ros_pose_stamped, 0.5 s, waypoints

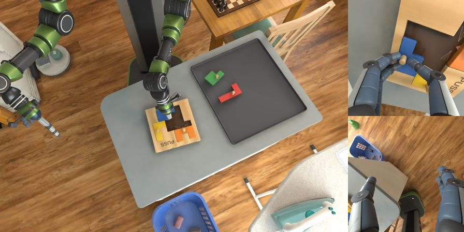R 640 -355 189, 33 -2 -94, -34 -93 -10, 126, tips 0 -75 146, 12 74 147, -12 74 147. L 515 143 49, -10 -5 -99, 87 47 -11, 12, tips 0 12 145, 12 -19 148, -12 -16 147. Base. Camera 889 235 1110, -31 -5 -95, -1 100 -4
right_pose: {position: {x: 0.6395, y: -0.3547, z: 0.1888}, orientation: {x: -0.969, y: 0.182, z: -0.168, w: 0.022}}
right_gripper: {position: 0.1261}
right_thumb: {thumb_x: 0.0000, thumb_y: -0.0749, thumb_z: 0.1456}
right_index: {index_x: 0.0115, index_y: 0.0736, index_z: 0.1467}
right_middle: {middle_x: -0.0115, middle_y: 0.0736, middle_z: 0.1467}
left_pose: {position: {x: 0.5148, y: 0.1427, z: 0.0487}, orientation: {x: -0.511, y: -0.858, z: 0.048, w: 0.031}}
left_gripper: {position: 0.0120}
left_thumb: {thumb_x: 0.0000, thumb_y: 0.0115, thumb_z: 0.1447}
left_index: {index_x: 0.0115, index_y: -0.0191, index_z: 0.1478}
left_middle: {middle_x: -0.0115, middle_y: -0.0160, middle_z: 0.1470}
base: {forward: 0.0000, left: 0.0000, turn_left: 0.000}

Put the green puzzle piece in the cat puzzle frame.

right_pose: {position: {x: 0.6392, y: -0.3547, z: 0.1890}, orientation: {x: -0.969, y: 0.181, z: -0.169, w: 0.022}}
left_pose: {position: {x: 0.5359, y: 0.1753, z: 0.0927}, orientation: {x: -0.484, y: -0.868, z: -0.034, w: -0.102}}
left_gripper: {position: 0.0258}
left_thumb: {thumb_x: 0.0000, thumb_y: 0.0222, thumb_z: 0.1453}
left_index: {index_x: 0.0115, index_y: -0.0209, index_z: 0.1473}
left_middle: {middle_x: -0.0115, middle_y: -0.0210, middle_z: 0.1470}
base: {forward: 0.0001, left: -0.0001, turn_left: 0.000}
